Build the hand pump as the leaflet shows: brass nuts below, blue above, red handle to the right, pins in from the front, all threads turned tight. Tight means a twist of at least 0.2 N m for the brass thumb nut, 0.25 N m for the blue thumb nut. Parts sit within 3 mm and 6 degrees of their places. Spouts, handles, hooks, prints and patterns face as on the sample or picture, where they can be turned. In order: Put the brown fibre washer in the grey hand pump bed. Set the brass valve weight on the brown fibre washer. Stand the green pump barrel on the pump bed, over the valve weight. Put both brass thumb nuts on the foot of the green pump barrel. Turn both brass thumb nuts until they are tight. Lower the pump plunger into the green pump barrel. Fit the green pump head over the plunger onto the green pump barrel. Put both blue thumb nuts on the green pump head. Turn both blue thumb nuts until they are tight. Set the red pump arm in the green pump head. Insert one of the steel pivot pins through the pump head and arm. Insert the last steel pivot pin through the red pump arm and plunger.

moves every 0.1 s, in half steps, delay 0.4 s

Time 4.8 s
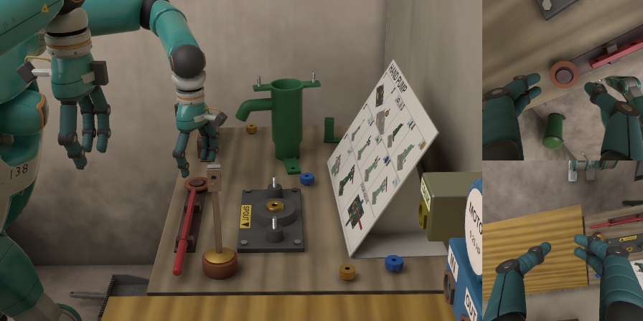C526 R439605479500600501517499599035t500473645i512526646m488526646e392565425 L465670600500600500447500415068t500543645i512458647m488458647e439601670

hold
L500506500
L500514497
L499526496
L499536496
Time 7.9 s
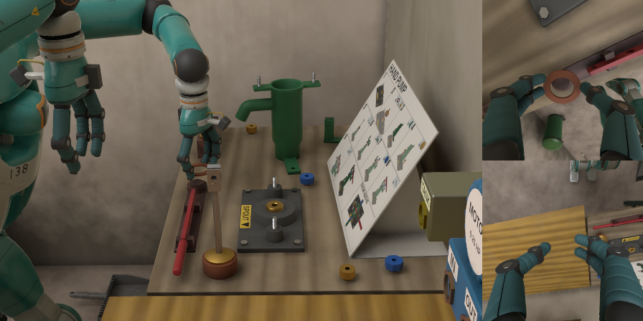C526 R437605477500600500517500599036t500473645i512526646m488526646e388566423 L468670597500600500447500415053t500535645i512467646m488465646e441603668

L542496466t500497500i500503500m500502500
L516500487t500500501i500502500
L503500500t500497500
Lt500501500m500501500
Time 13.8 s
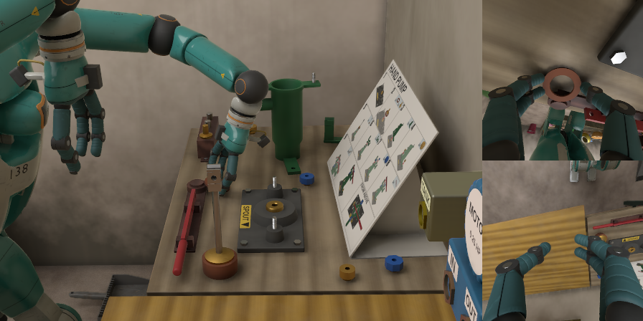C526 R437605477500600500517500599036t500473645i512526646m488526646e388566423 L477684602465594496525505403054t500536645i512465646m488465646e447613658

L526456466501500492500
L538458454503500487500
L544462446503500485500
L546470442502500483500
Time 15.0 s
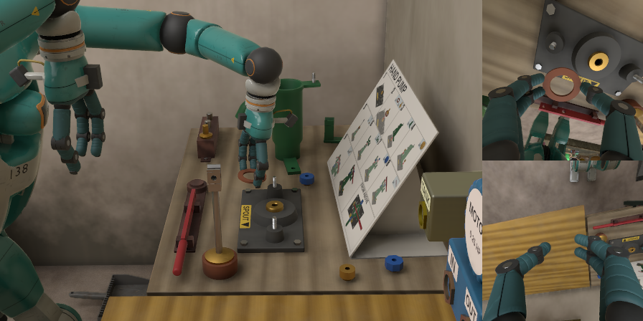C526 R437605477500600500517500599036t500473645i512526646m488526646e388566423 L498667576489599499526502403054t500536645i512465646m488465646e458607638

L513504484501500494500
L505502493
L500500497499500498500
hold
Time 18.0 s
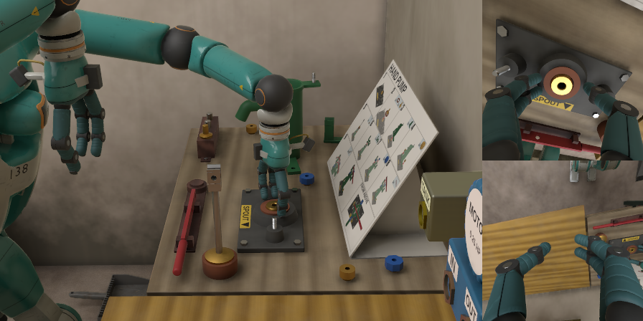C526 R437605477500600500517500599036t500473645i512526646m488526646e388566423 L508677564499600499526499403064t500541645i512460646m488460647e461611623

L476472553t500488500m500512500
L467480573t500488500i500512500m500512500
L460486584500502500500t500488500i500512500m500512500
L459488590t500498500i500502500m500502500
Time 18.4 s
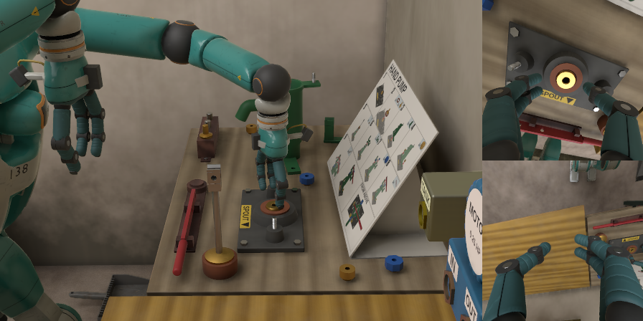C526 R438605476500600500517500599036t500473645i512526646m488526646e388566423 L507671567499600498526499403061t500540645i512462646m488462647e461609626

L459490590t500494499i500504499m500505499
L459490590501502502500t500499500i500501500m500501500
L458488591t500495499i500503499m500504499
L458488591t500498500i500502500m500502500
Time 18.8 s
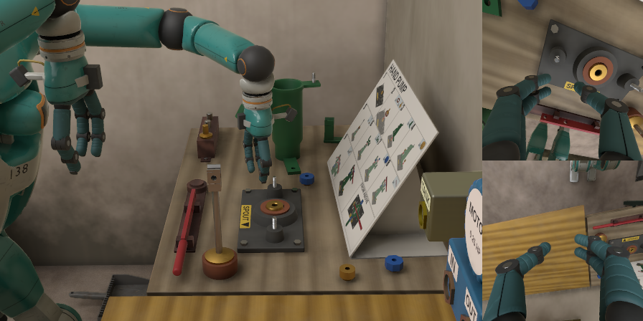C526 R438605477500600500517500599036t500473645i512526646m488526646e388566423 L499667583500600498525499403031t500524646i512476647m488476647e457606643

L459488590i500501500m500501500
L459490590501502502500t500496499i500503500m500503500
L458490591t500500501i500499500m500500501
L456490589500502500500t500497500i500502500m500502500
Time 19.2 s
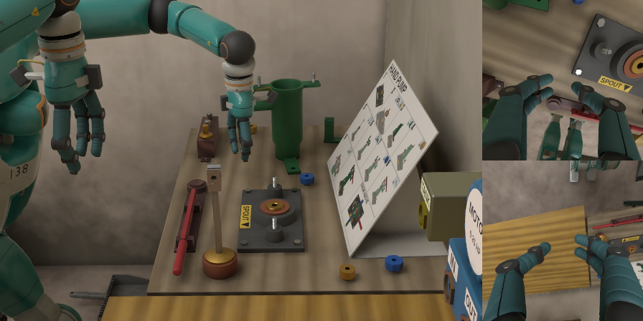C526 R438605477500600500517500599036t500473645i512526646m488526646e388566423 L490664603500600499524499403026t500522645i512478646m488478646e447601662

L459488587t500501501i500501501
L461488585503502500500t500498499i500502500m500503499
L463490581t500501500i500501500m500501500
L468492569i500501500
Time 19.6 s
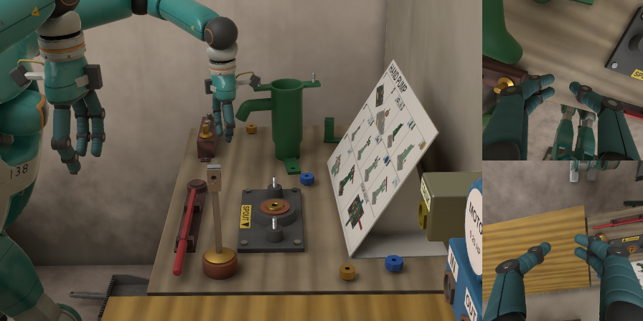C526 R438605477500600500517500599036t500473645i512526646m488526646e388566423 L481662623500600499523499403023t500519645i512479646m488480647e433593677

L476492556
L483494537
L489496522
L493500511
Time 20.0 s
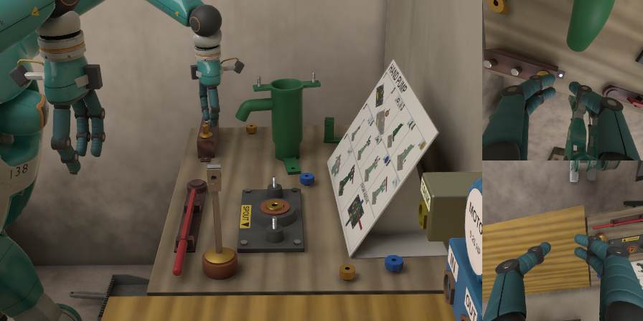C526 R437605477500600500517500599036t500473645i512526646m488526646e388566423 L473660642500600500522500402021t500519645i512481646m488482646e417581685

hold
hold
hold
L500510500
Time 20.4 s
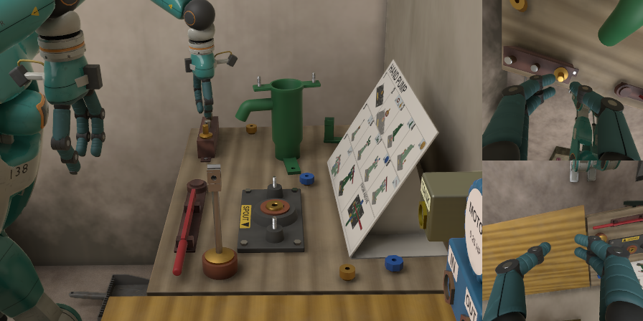C526 R437605476500600500517500599036t500473645i512526646m488526646e388566423 L469659649500600500522500403021t500519645i512481646m488481646e410574686

L499522498
L496536498
L497544500
L499536498
L500522500
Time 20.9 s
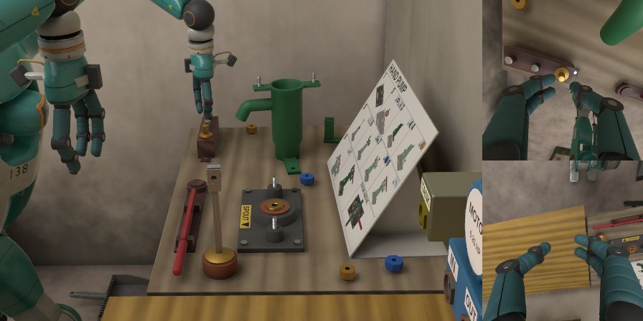C526 R437605476500600500517500599036t500473645i512526646m488526646e388566423 L469660649500600500522500403021t500519645i512481646m488481646e410574687

L500510500
hold
hold
L500500500t500496500i500505500m500505500
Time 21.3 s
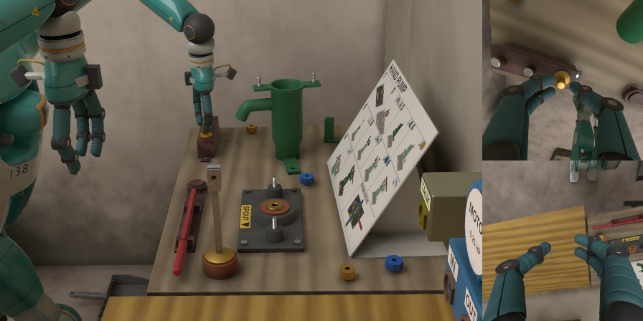C526 R438605477500600500517500599036t500473645i512526646m488526646e388566423 L469668649500600500522500403021t500520645i512481646m488481646e412577687

hold
Lt500496500
Lt500496500i500505500m500505500
Lt500496500i500505500m500505500
Lt500496500m500505500
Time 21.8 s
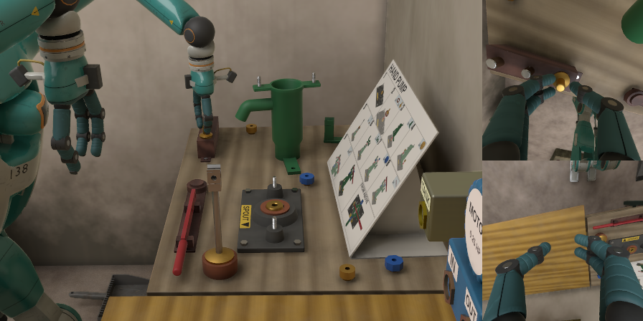C526 R437605477500600500517500599036t500473645i512526646m488526646e388566423 L469669649500600500522500403020t500519645i512482646m488482646e412578687

Lt500496500i500505500m500505500
Lt500501500i500505500m500501500
Li500505500
Lt500498499i500501499m500503499
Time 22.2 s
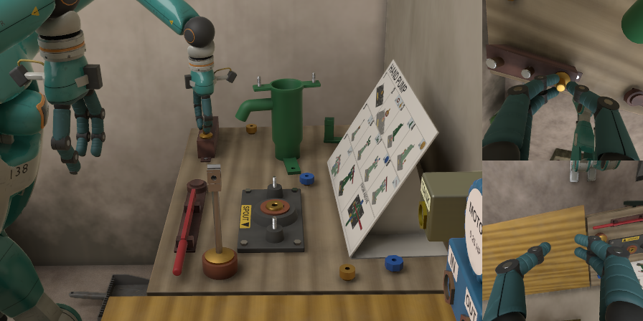C526 R437605477500600500517500599036t500473645i512526646m488526646e388566423 L469669649500600500522500403009t500514645i512488647m488488647e412578687

Lt500494498m500505498
Lt500495499i500501499
Li500503499m500504499
hold
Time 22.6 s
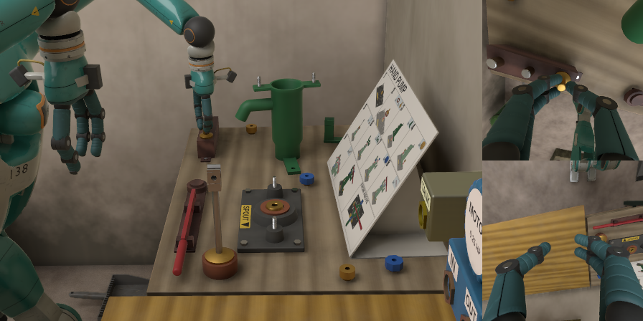C526 R437605477500600500517500599036t500473645i512526646m488526646e388566423 L469669649500600500522500403006t500514646i512492647m488489647e412578687

hold
hold
L500494500
L502488499
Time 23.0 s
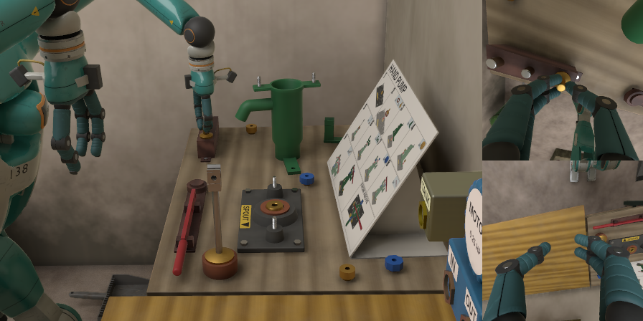C526 R437605476500600500517500599036t500473645i512526646m488526646e388566423 L469669649500600500522500403005t500512645i512491647m488490647e412578687

L505480491
L510476477
L519476456
L528482439i500502499e543530486
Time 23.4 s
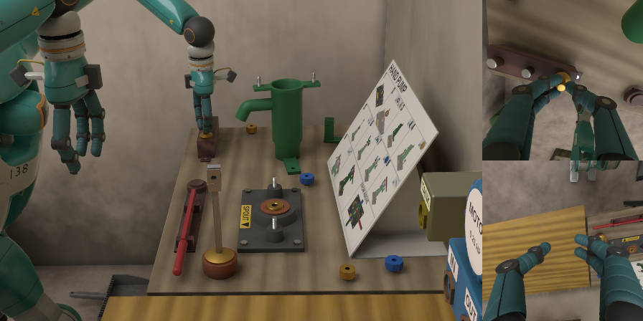C526 R438605477500600500517500599036t500473645i512526646m488526646e388566423 L468668649500600500522500403005t500512646i512492647m488490647e412578687

L533490427t500495498i500503499m500505498
L537494416
L538500410
L541496408t500495498
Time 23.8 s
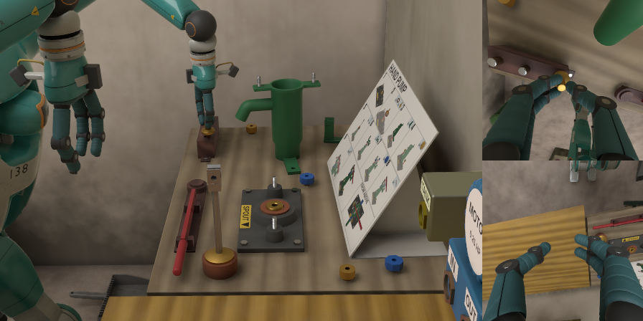C526 R437605477500600500517500599036t500473645i512526646m488526646e388566423 L471664644500600500522500403005t500512646i512492647m488490647e415579686

L541496410499500498500
L539498412
L538498410
L540496409
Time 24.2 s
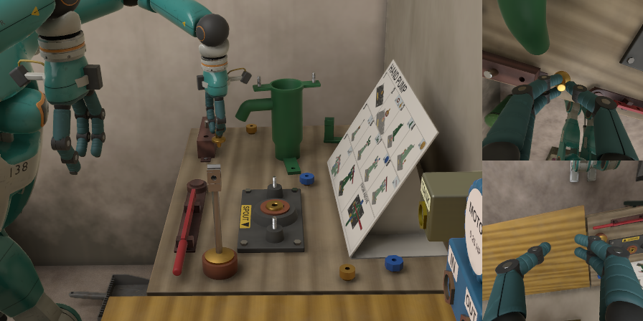C526 R437605477500600500517500599036t500473645i512526646m488526646e388565423 L478662626500600500522500402004t500512646i512492647m488490647e428590680

L540496409e559516424
L540498409
L539496412
L539494415
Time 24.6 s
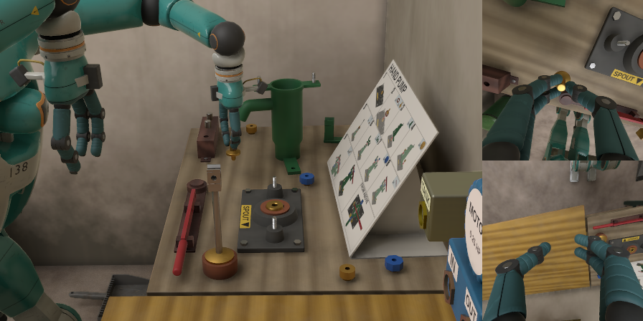C526 R437605477500600500517500599036t500473645i512526646m488526646e388565423 L487662606500600500522500402004t500512646i512492647m488490647e443599666

L536498417
L534498421
L530496432
L523498446
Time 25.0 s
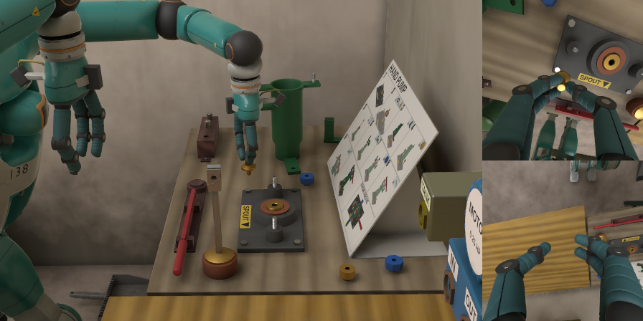C526 R438605477500600500517500599036t500473645i512526646m488526646e388566423 L496661586500600500522500402004t500512646i512492647m488490647e455602649

L517498463
L510498477
hold
L500500497
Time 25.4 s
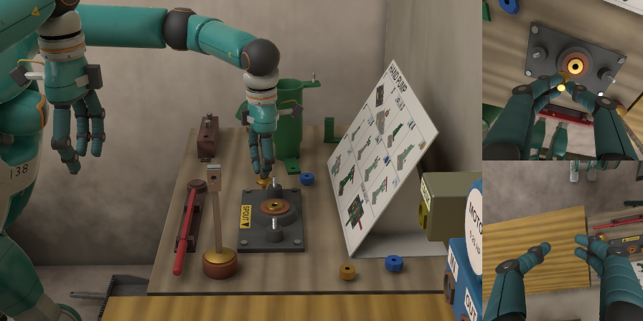C526 R438605476500600500517500599036t500473645i512526646m488526646e388566423 L503660569500600500522500402004t500512646i512492647m488490647e461603631

hold
hold
L501506502498500501500
L505514503497500503500
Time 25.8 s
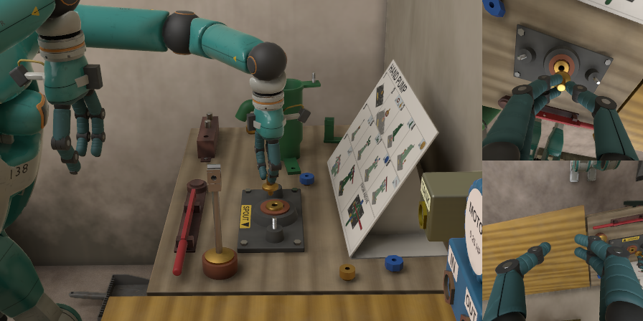C526 R438605477500600500517500599036t500473645i512526646m488526646e388566423 L506660563500600500522500402004t500512646i512492647m488490647e462603625

L508522504495500504500
L509526505495500504500
L507524505497500503500
L504520502498500501500
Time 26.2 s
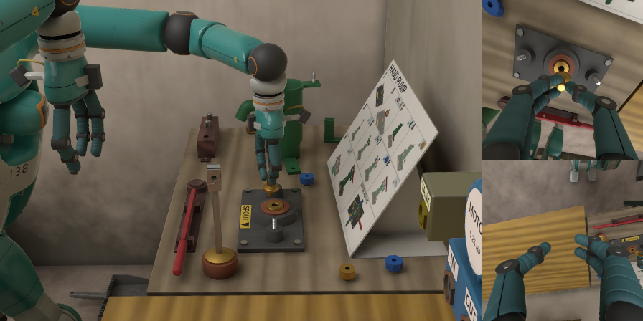C526 R437605476500600500517500599036t500473645i512526646m488526646e388566423 L506661563500600499522499402004t500512646i512492647m488490647e462603625

L501520502
L500520500
L500516500
L500512500
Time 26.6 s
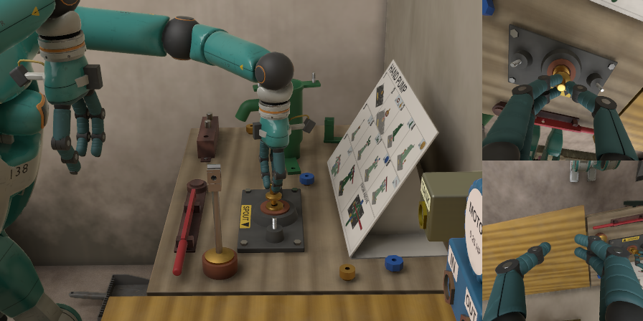C526 R438605477500600500517500599036t500473645i512526646m488526646e388566423 L507666564497600497522497402004t500512646i512492647m488490647e462606625

L500508500
hold
hold
Lt500497499i500501500m500502499
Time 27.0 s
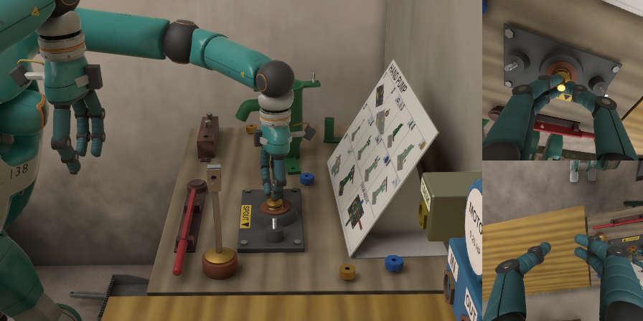C526 R438605477500600500517500599036t500473645i512526646m488526646e388566423 L508670564497600496522497402004t500512646i512492647m488490647e461608624

Lt500501500i500500501m500500501
Lt500502500i500498500m500498500
Lt500503500i500497500m500497500
Lt500504500i500495500m500496500
Lt500506500i500491500m500492500
